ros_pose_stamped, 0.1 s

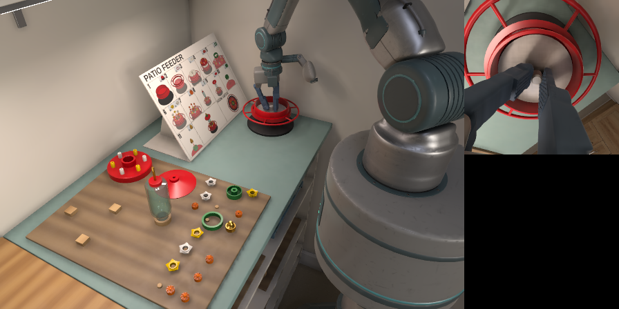R 466 -373 71, -9 -4 -100, -90 -43 9, 14. Base. Camera 64 645 694, 39 -69 -61, -88 -48 -1
pose: {position: {x: 0.4663, y: -0.3732, z: 0.0714}, orientation: {x: 0.846, y: -0.531, z: -0.027, w: 0.039}}
gripper: {position: 0.0140}
base: {forward: 0.0000, left: 0.0000, turn_left: 0.000}

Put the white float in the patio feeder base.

pose: {position: {x: 0.4668, y: -0.3733, z: 0.0709}, orientation: {x: 0.846, y: -0.531, z: -0.028, w: 0.039}}
gripper: {position: 0.0241}
base: {forward: 0.0001, left: 0.0000, turn_left: 0.000}
